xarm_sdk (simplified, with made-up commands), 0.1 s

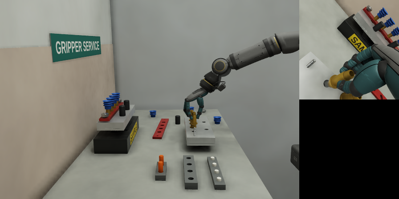R 556 -81 122, 0 0 -100, 100 0 0, 11, tips 12 25 104, 20 49 106, 5 49 105. Base. Camera 626 1023 413, 9 -98 -20, -100 -9 -3
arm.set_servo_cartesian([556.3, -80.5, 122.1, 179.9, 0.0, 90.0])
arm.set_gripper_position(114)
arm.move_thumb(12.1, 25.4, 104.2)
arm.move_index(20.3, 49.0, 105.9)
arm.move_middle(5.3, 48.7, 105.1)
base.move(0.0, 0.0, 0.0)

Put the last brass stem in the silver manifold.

arm.set_servo_cartesian([557.4, -78.5, 118.8, 178.6, -1.7, 90.0])
arm.set_gripper_position(0)
arm.move_thumb(13.4, 36.2, 101.2)
arm.move_index(19.1, 42.6, 103.6)
arm.move_middle(4.8, 45.2, 103.2)
base.move(0.0, 0.2, 0.0)
